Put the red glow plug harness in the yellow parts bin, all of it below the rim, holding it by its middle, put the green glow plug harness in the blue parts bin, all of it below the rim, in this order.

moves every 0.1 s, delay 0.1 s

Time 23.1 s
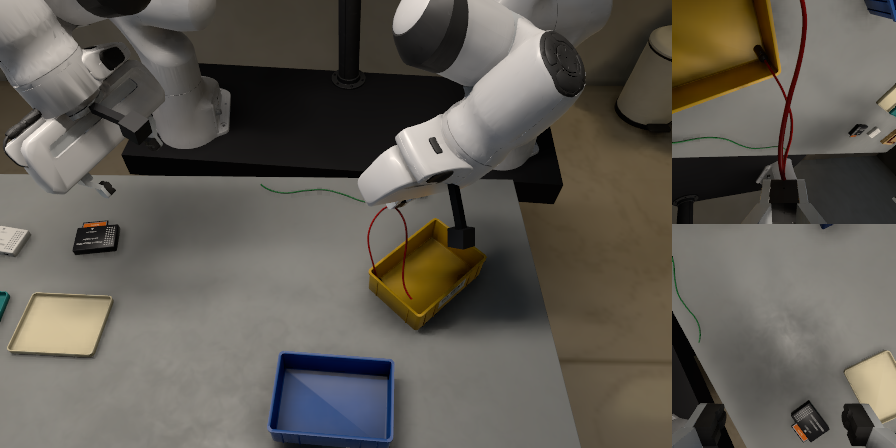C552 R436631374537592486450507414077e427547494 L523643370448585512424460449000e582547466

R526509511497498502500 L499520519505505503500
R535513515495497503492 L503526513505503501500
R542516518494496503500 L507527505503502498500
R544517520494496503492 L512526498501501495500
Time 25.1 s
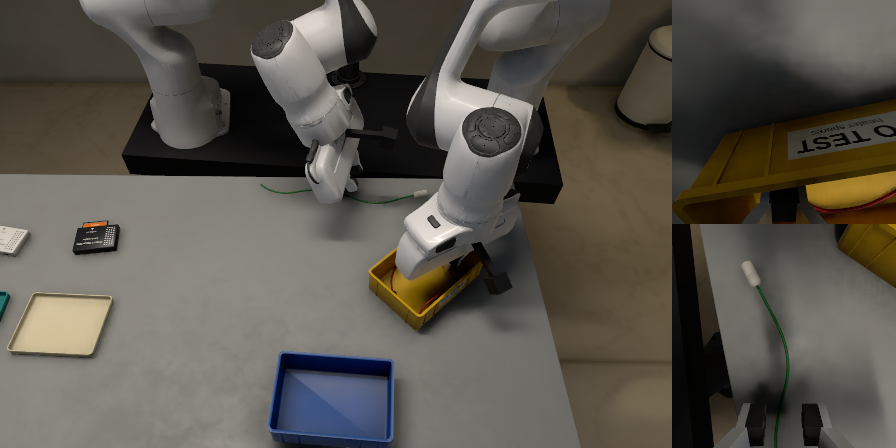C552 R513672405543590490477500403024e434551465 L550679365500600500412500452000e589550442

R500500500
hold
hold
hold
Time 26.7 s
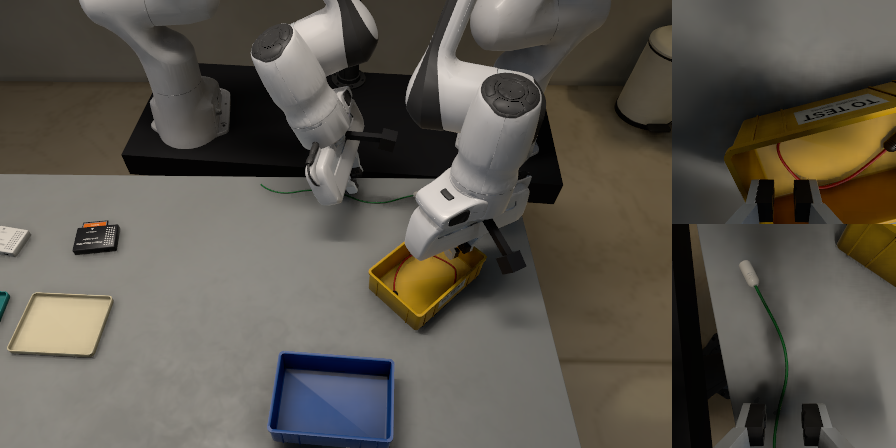C552 R513672405543590490477500403024e434551465 L552667367493599487413487453013e583547462

L505449507488500506513e492504569
L507447509489500506500
L507453509490500505517
L505465507493499503500
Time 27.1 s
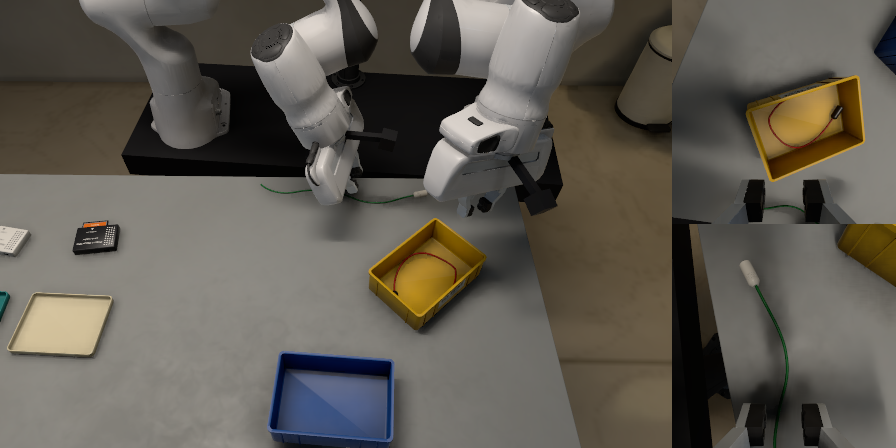C552 R513672405543590490477500403024e434551465 L555644370483593469415470457030e583551491

L502479504496499502500
L501491502
hold
hold
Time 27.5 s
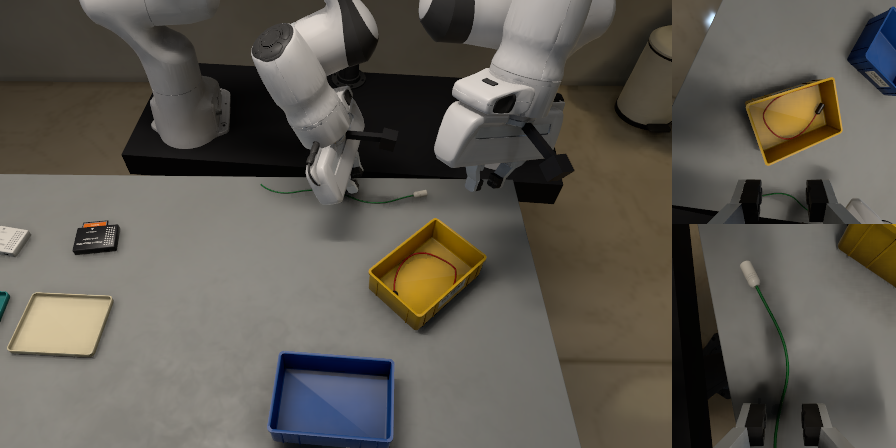C552 R513672405543590490477500403024e434551465 L556638372482592465416467458030e584553497

hold
hold
R505509497500500500496
R510518495500500500495
R511521495 L501501499
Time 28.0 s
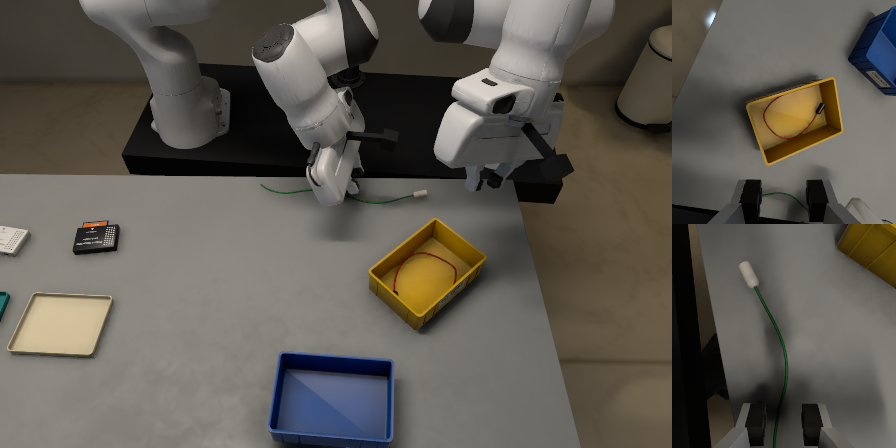C552 R514675405543590490477500403024e435553458 L556638371482592465415467458030e584553497

R510517497e511511480
R507512498e510508488 L500500500
R504507499
R502504500500500500500
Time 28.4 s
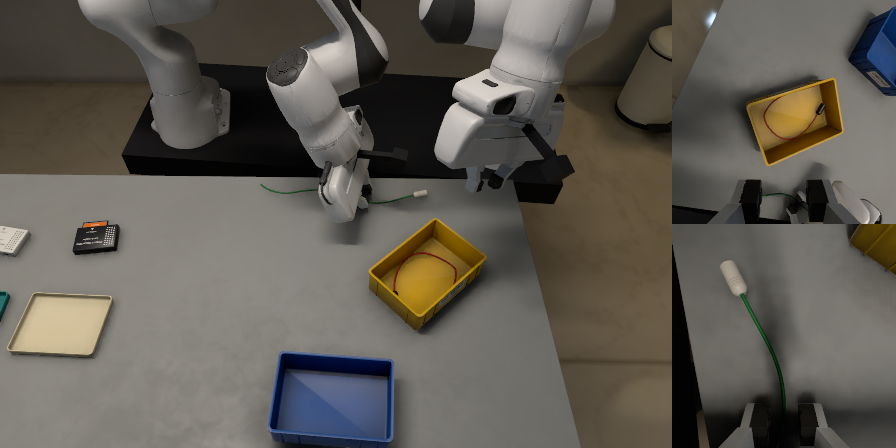C552 R518681403543590490477500403019e439556452 L556639371482592465415467458030e584553497

R502503500
R501502500
R500502500
hold
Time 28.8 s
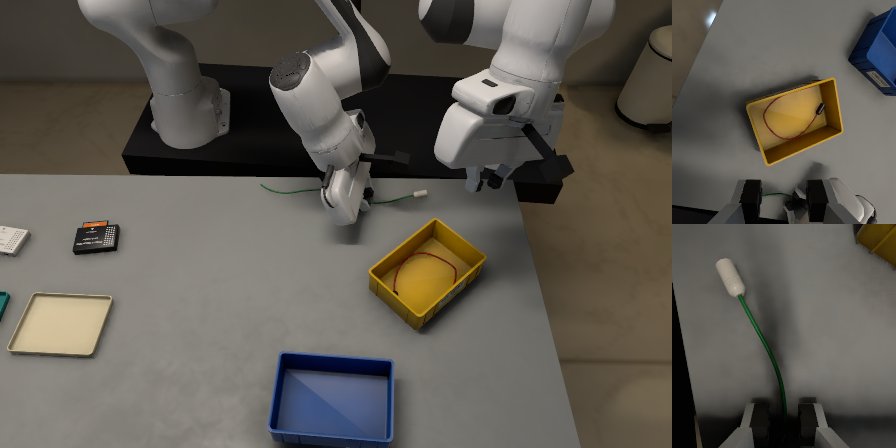C552 R518683403543590490477500403019e439557451 L556639371482592465415467458030e584553497

R501501500500500500481
hold
hold
R500501499
hold
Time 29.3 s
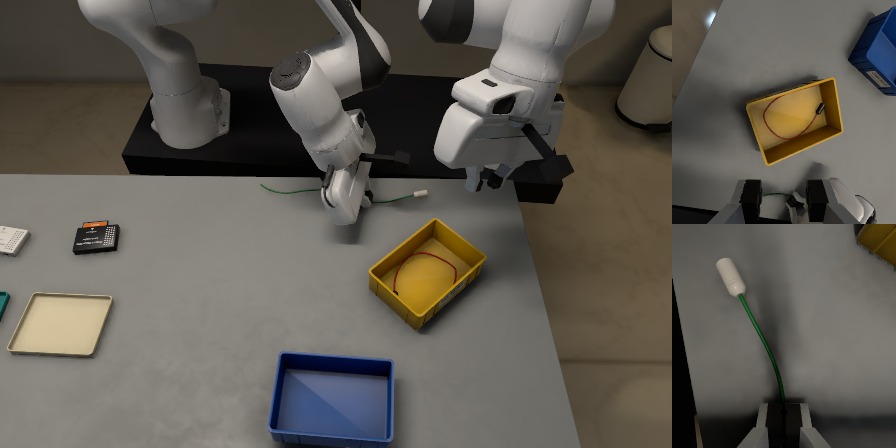C552 R518683403543590490478500403000e439557451 L556639371482592465415467458030e584553497

hold
hold
R500499500
R501497500
R501492499
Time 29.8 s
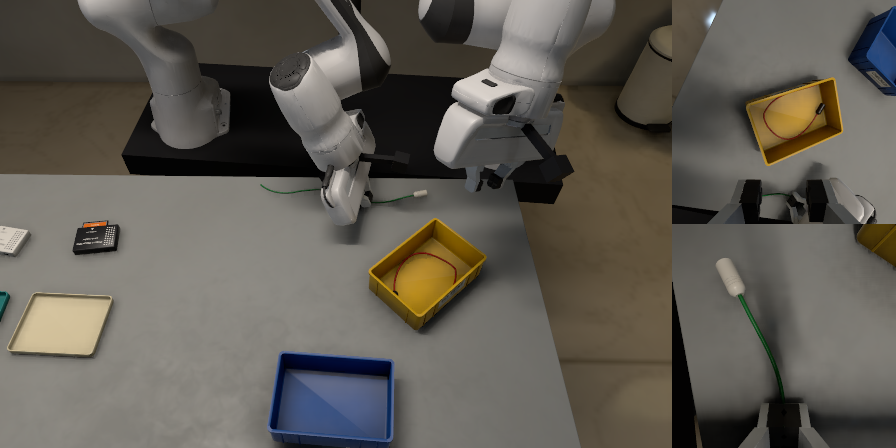C552 R518682403543590490477500403000e439557451 L556639371482592465415467458030e584553497

R500485499499498500500
R500478499497496501500
R501472497496495502500
R501464495495493503500
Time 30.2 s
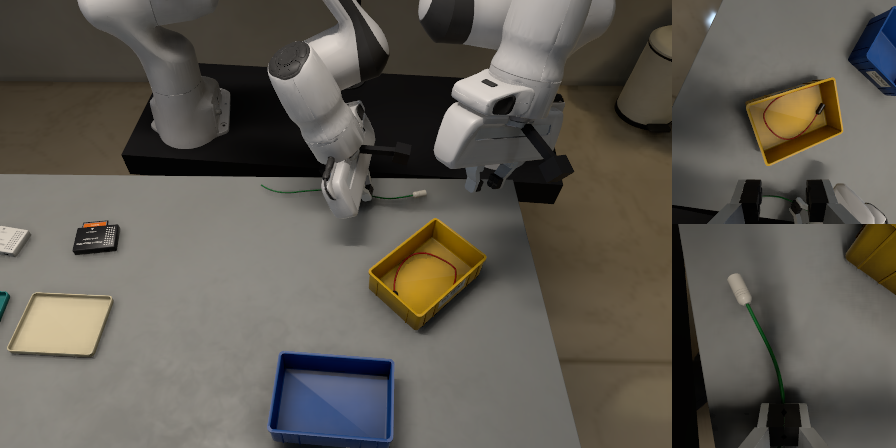C552 R519675402543590489481497402000e437553461 L556639371482592465415467458030e584553497

R500459493494491504500
R500456491492490504500
R501455487491488504500
R502455482491487505500
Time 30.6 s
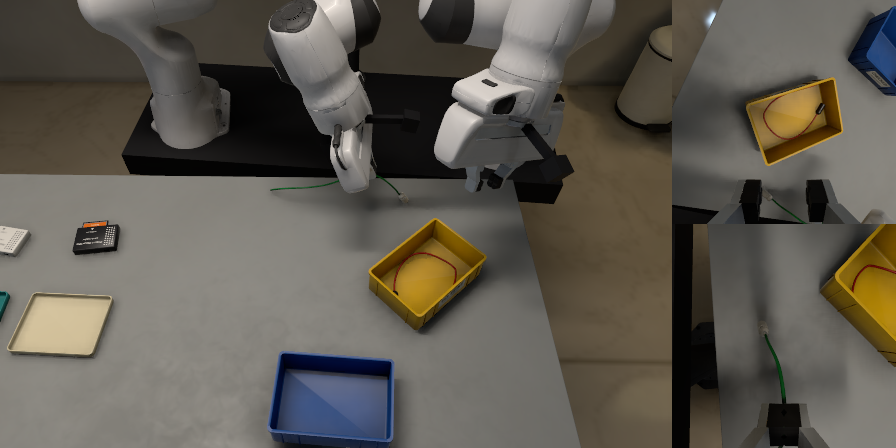C552 R519656399539591485496485401000e432548475 L556639371482592465415467458030e584553497

R503457478491487505500
R503460473490487505500
R503463470490487504500
R504467466492487504500
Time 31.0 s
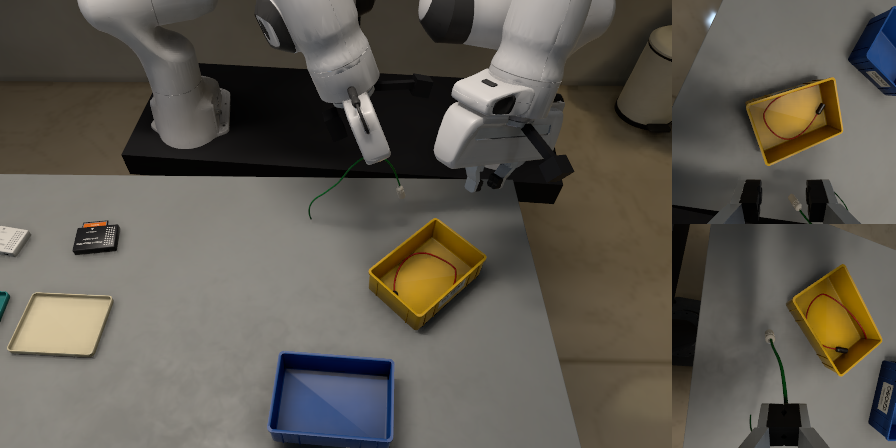C552 R520638388535591479518471406000e429548477 L556639371482592465415467458030e584553497

R505472462493486503500
R505478458493486503500
R505483456494486502500
R506487454496485501500
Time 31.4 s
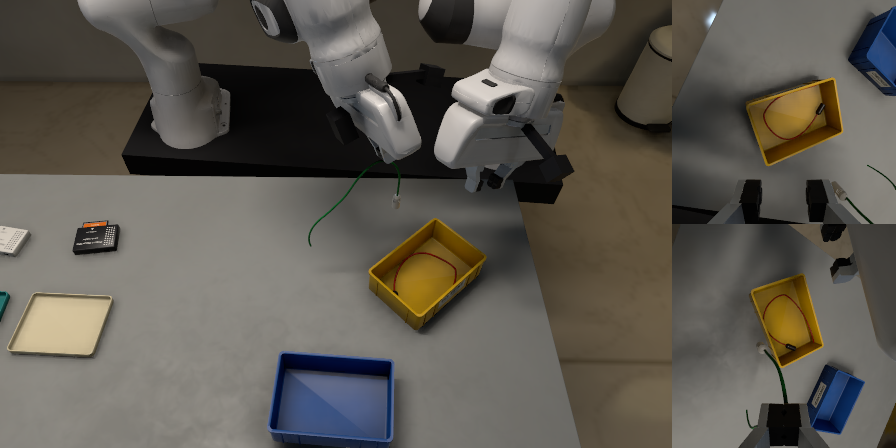C552 R522626371535591477540463416000e431550467 L556639371482592465415467458030e584553497

R506491453497484501500
R506494452497484501500
R506496451497485501500
R506498451497485501500
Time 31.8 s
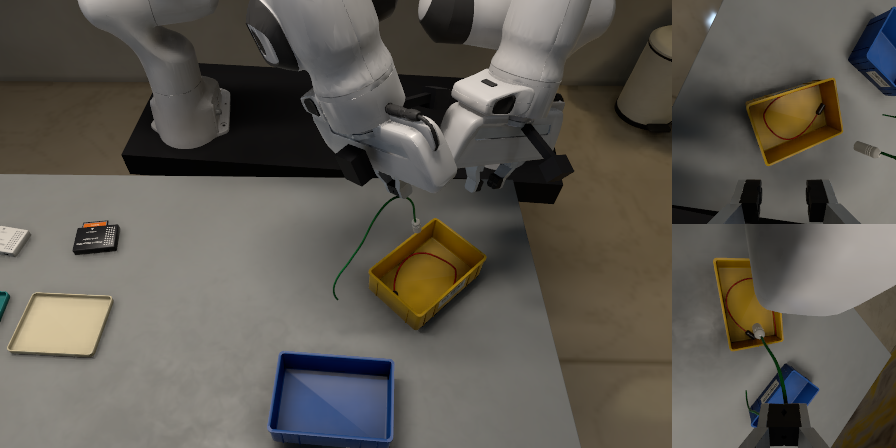C552 R524622353537591482559461429000e433554454 L556639371482592465415467458030e584553497

R506499453498485501500
R506499458498487500500
R505499463498489500500
R504499471498491500500
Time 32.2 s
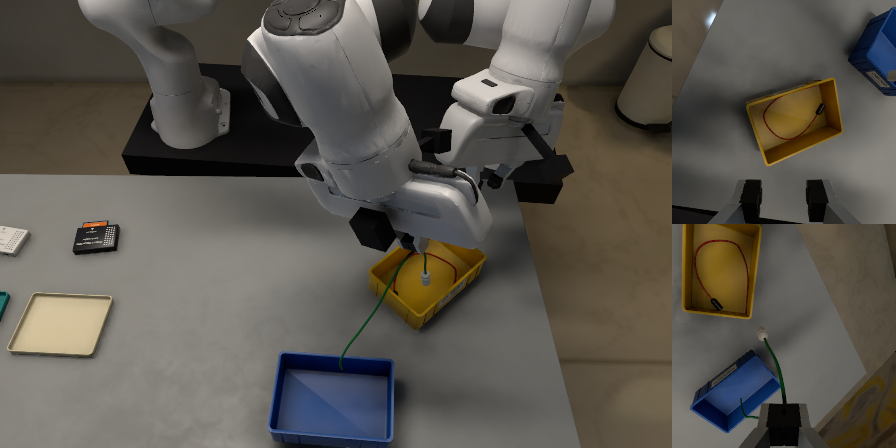C552 R527622330539591488576461447000e438570432 L556639371482592465415467458030e584553497

R504499478499494500500
R503500486499496500500
R501500492
R500500497
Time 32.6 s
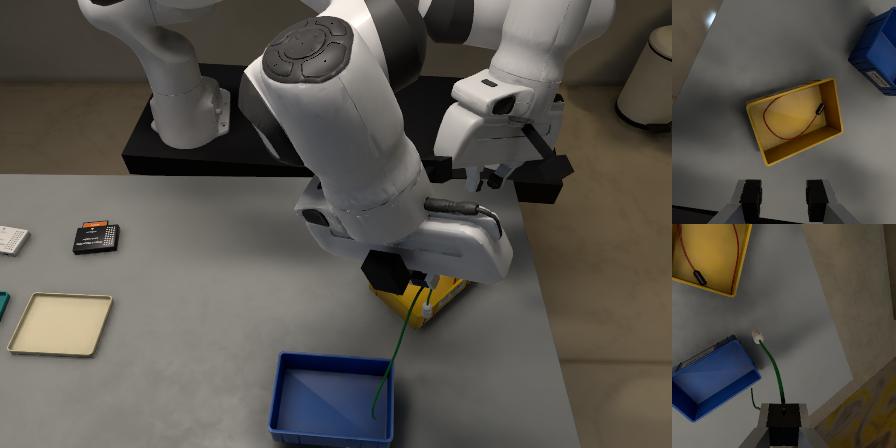C552 R528621322539592491580461455000e441577426 L556639371482592465415467458030e584553497

hold
hold
hold
R500499500500499500500
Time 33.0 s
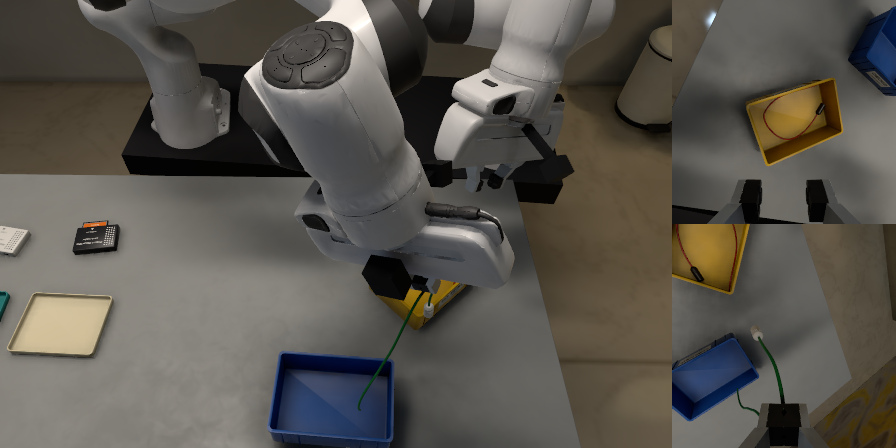C552 R528621321539591491580461455000e441578426 L556639371482592465415467458030e584553497

hold
hold
hold
hold
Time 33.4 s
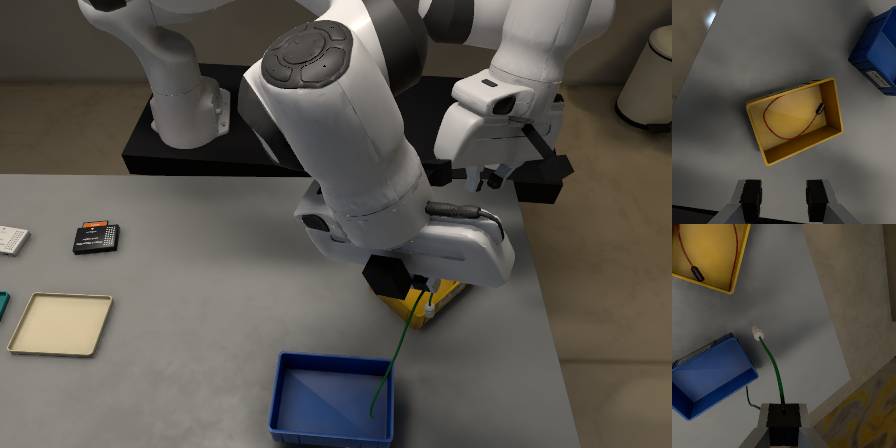C552 R528621321539591491581461456000e441578426 L556639371482592465415467458030e584553497

hold
hold
hold
hold
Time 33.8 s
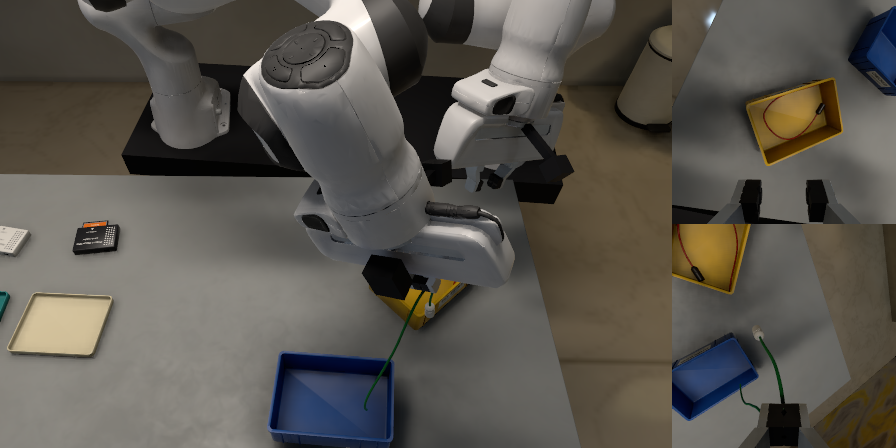C552 R528621321539591491581461456000e441578426 L556639371482592465415467458030e584553497

hold
hold
R499505505502499499500
R498511509505498497500
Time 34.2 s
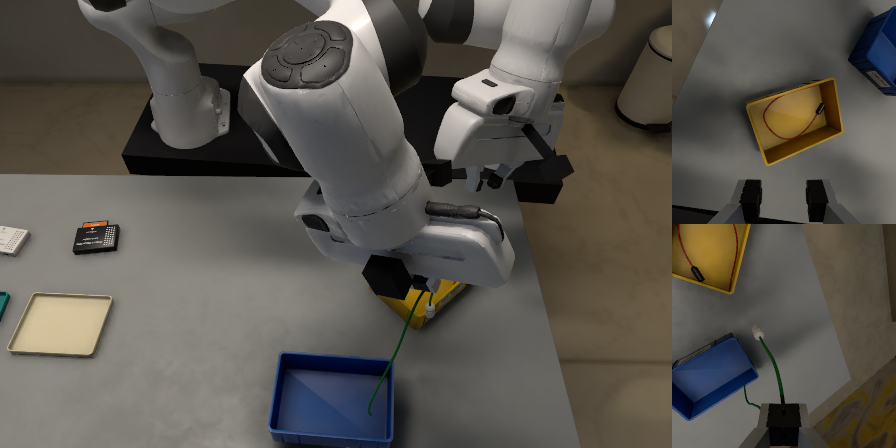C552 R528621321540591491581461456000e440577426 L556639371482592465415467458030e584553497

R500518506506498496500
R504524500507498496500
R509528493508499496500
R508527485507501496500
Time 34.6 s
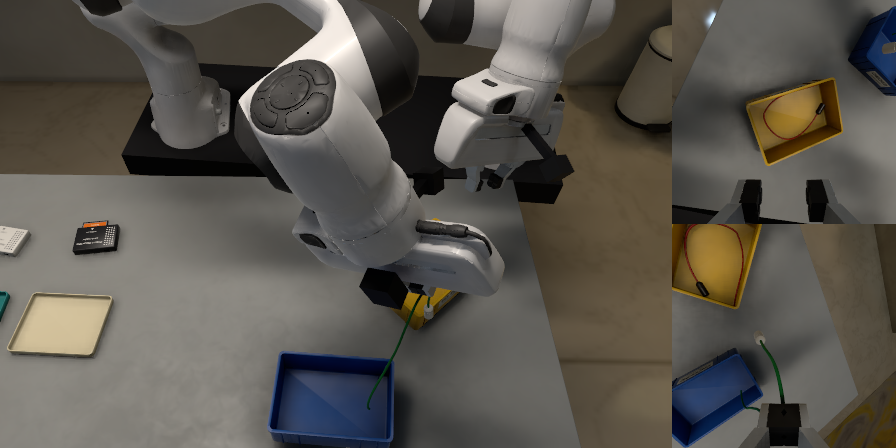C552 R529630323545589502580461454000e441583421 L556639371482592465415467458030e584553497

R498521482504502497500
R485515483502502498500
R474509482502503499500
R469509481502504499500
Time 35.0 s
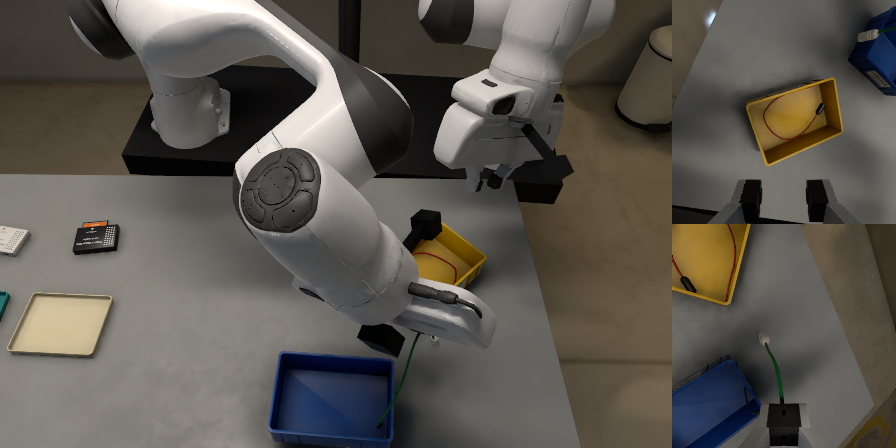C552 R526639315548587505577461450000e440591416 L556639371482592465415467458030e584553497

R467508481501504499500
R467507482501503499500
R471512484501503500500
R474518487501503501500
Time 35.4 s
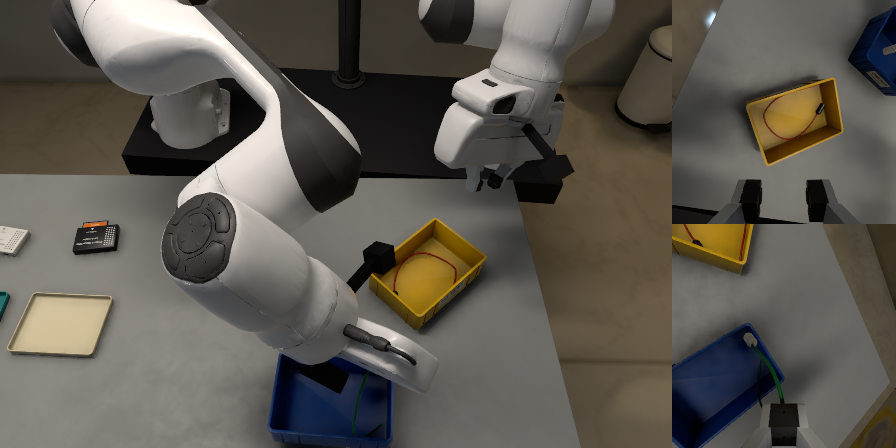C552 R513642308550587505574461445000e436593414 L556639371482592465415467458030e584553497

R479522497501504502500
R483524506501505503500
R488522518500506505500
R490520525500507507500
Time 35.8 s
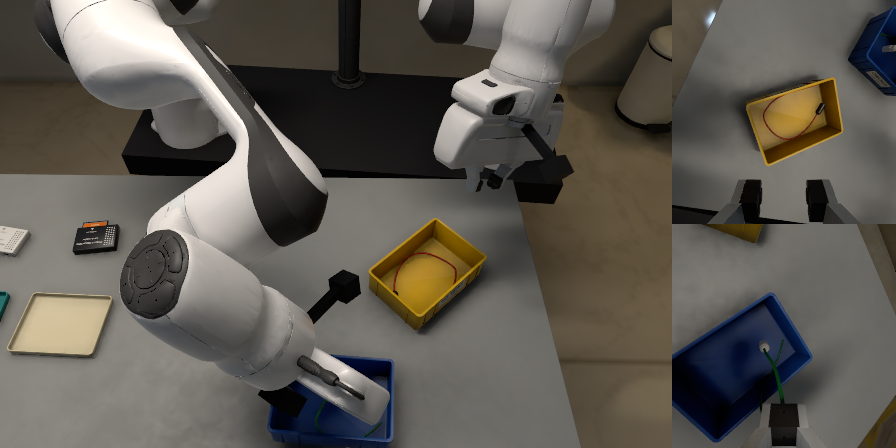C552 R503653307547588503571464439000e431588416 L556639371482592465415467458030e584553497

R490518528500507508500
R490519524500507508500
R489517514500508510500
R489513504501508512500
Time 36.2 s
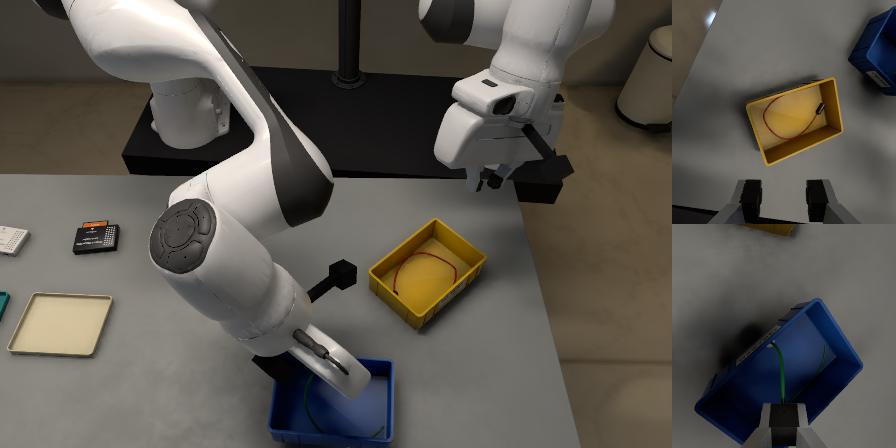C552 R498661318537593498567472431000e431578422 L556639371482592465415467458030e584553497

R489512498501508512500
R489514496501508513500
R491518495502507515500
R495523494502506515500
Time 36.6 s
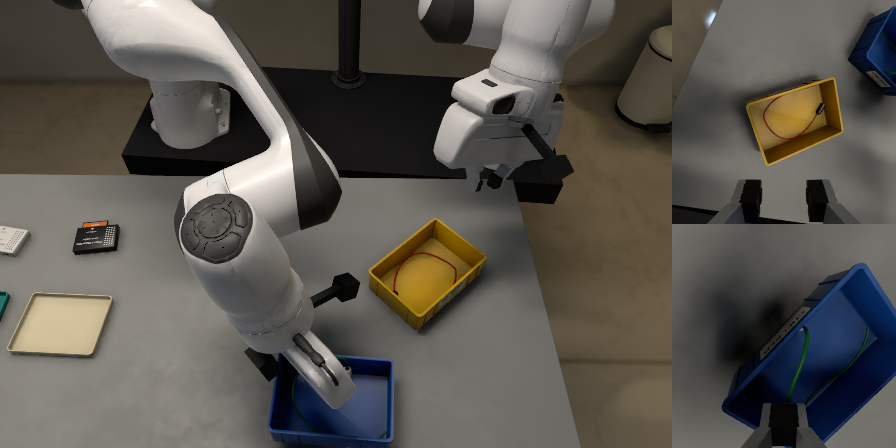C552 R493667317518598496562486422000e436581422 L556639372482592465415467458030e584553497

R499527493502505512500
R502527492502502509500
R503519494501500506500
R502509498
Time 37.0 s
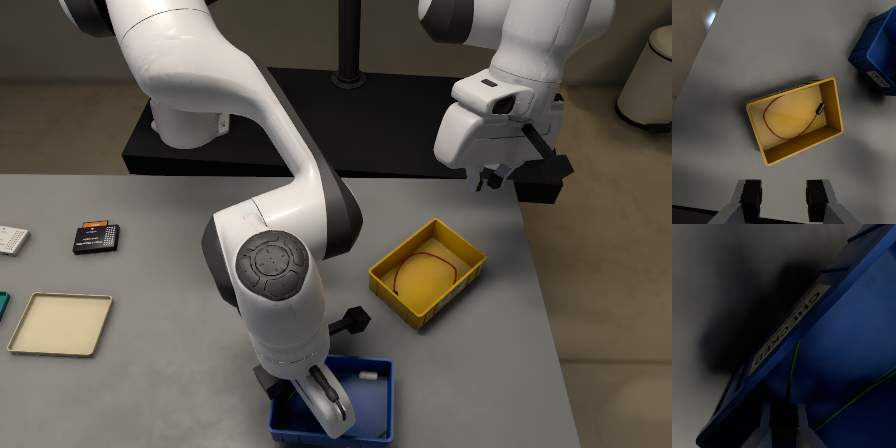C552 R492678314501600500558499419000e443591417 L556639371482592465415467458030e584553497

hold
hold
hold
R500500499
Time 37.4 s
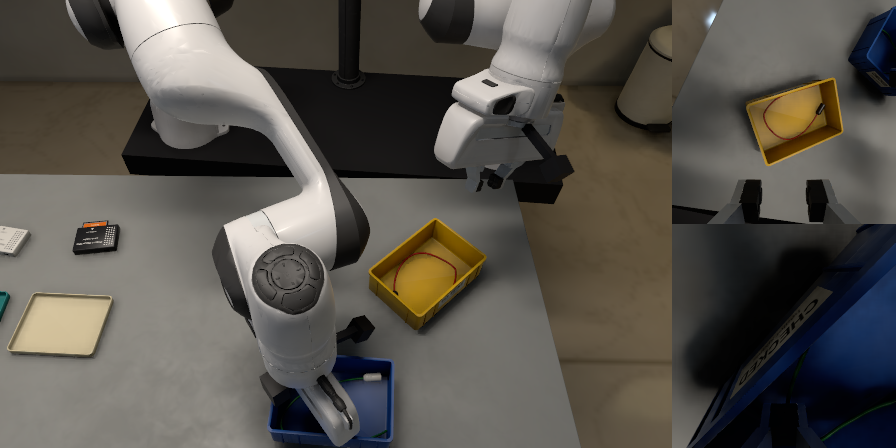C552 R493679314500600499558499419000e443591417 L556639371482592465415467458030e584553497

hold
hold
hold
hold
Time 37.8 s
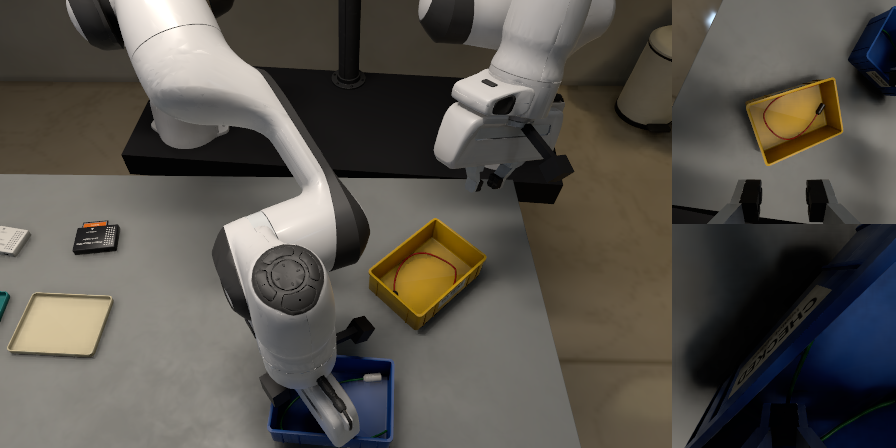C552 R493679314500600499558499419000e443591417 L556639371482592465415467458030e584553497

R500500500500500500513
hold
hold
hold
hold
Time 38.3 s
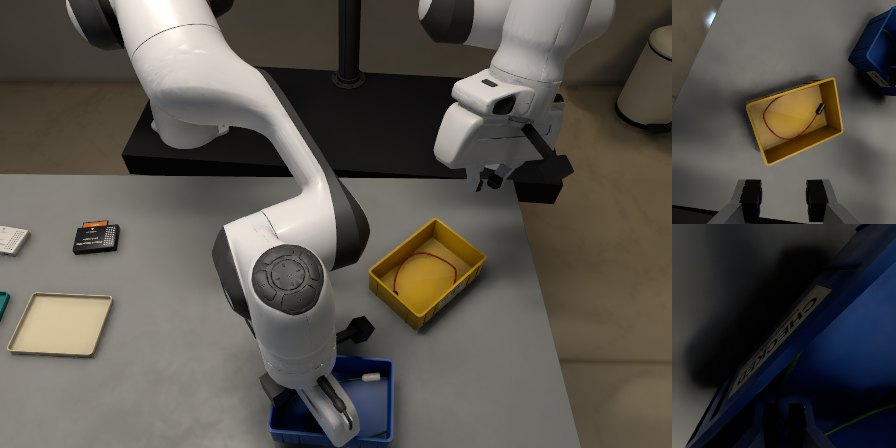C552 R493679314500600499558499419013e443591417 L556639371482592465415467458030e584553497

hold
R500499501
R498493504498500499500
R495484506495500498500
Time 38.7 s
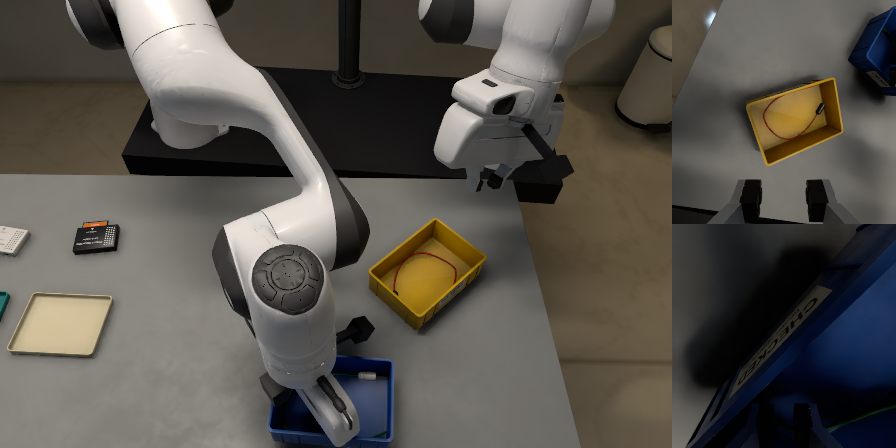C552 R493679314500600499558499419013e442589418 L556639371482592465415467458030e584553497

R496474505492500496500
R499468503491500495505
R504458503489500495500
R507450505488500494513
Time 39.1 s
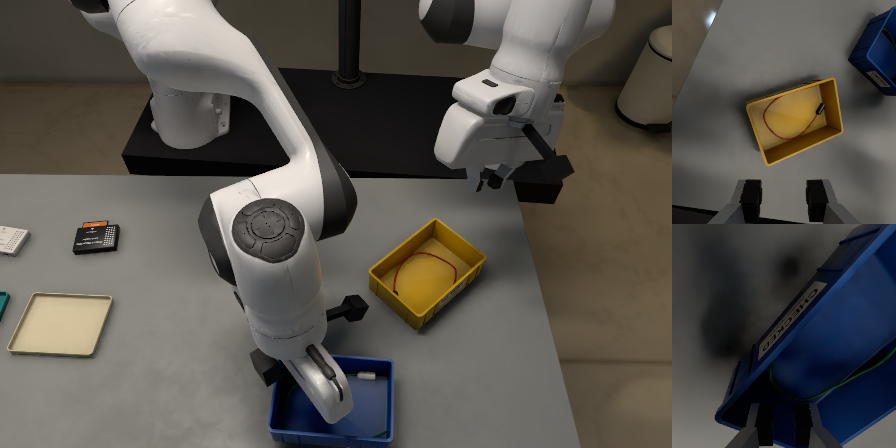C552 R492669316506599488558487420013e439580424 L556639371482592465415467458030e584553497

R510447508488500494500
R511450508489500494504
R510460507492500496500
R507471505494500497500
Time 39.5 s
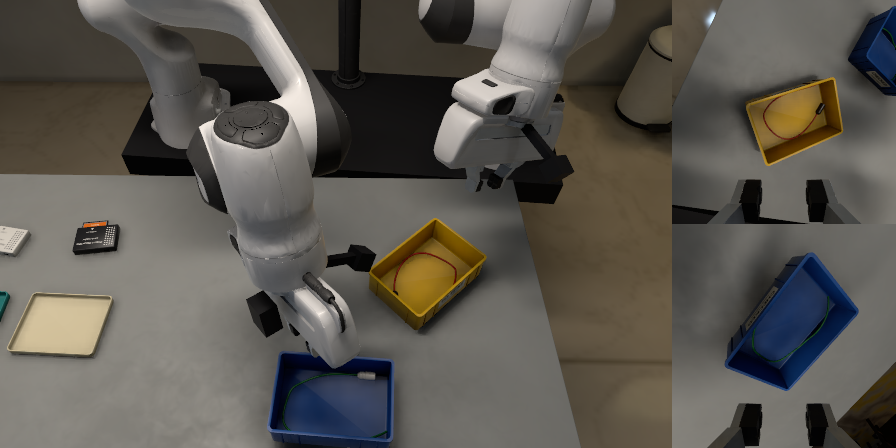C552 R496644319515594468556465424030e436565437 L556639371482592465415467458030e584553497

R504486502
hold
hold
hold
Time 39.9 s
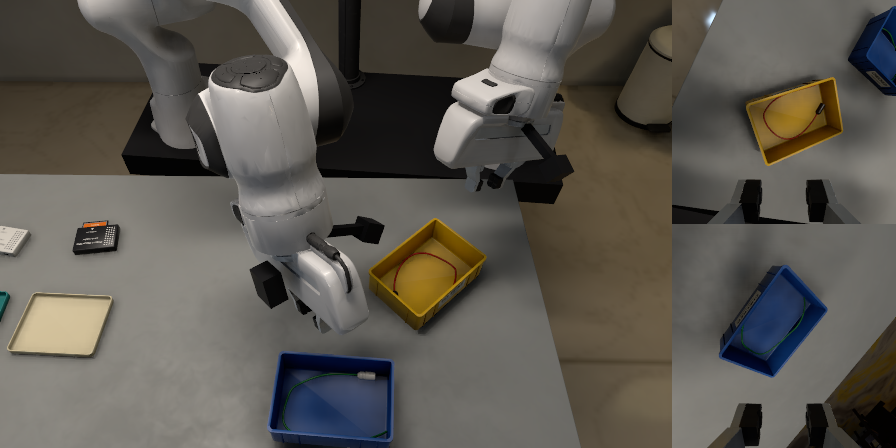C552 R498639320517592465555462426030e436563439 L556639371482592465415467458030e584553497

hold
R500500500
hold
hold
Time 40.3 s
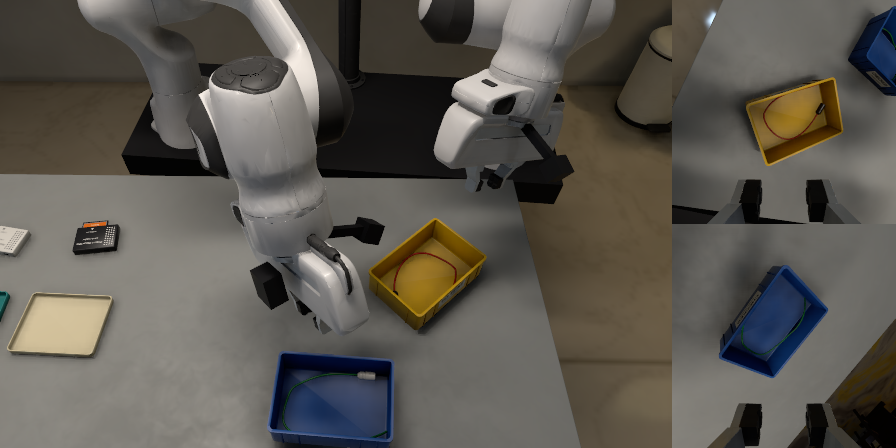C552 R497639320517592465555462426030e436563439 L556639371482592465415467458030e584553497

hold
hold
hold
hold
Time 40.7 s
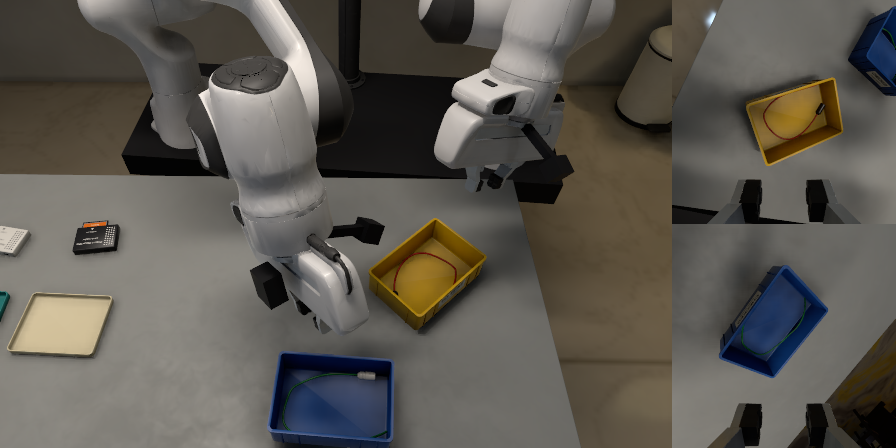C552 R497639320517592465555462426030e436563439 L556639371482592465415467458030e584553497

done
